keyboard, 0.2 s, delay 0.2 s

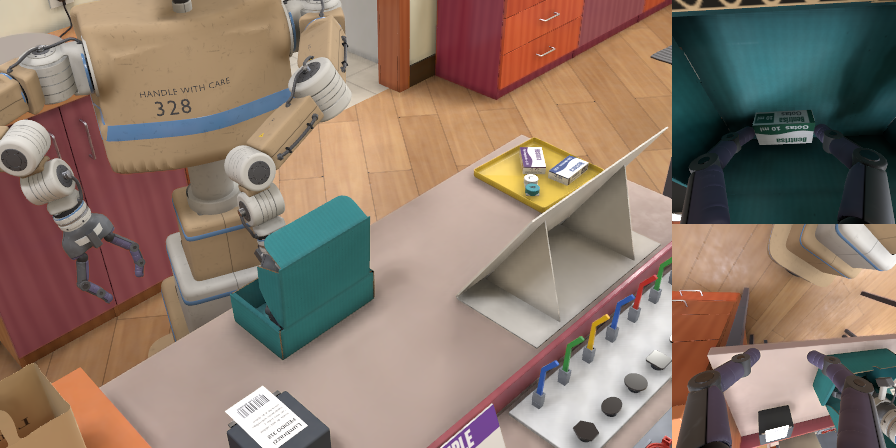R -442 931 1096, 34 94 -4, 70 -23 68, 54, tips 0 -36 146, 0 35 147. L -114 1022 1083, 26 92 -29, 74 0 67, 69, tips 0 44 146, 0 -42 147. Base. Camera 1846, -3 60 80, 100 5 0

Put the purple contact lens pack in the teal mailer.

R> x1 L> a3 r25 w3
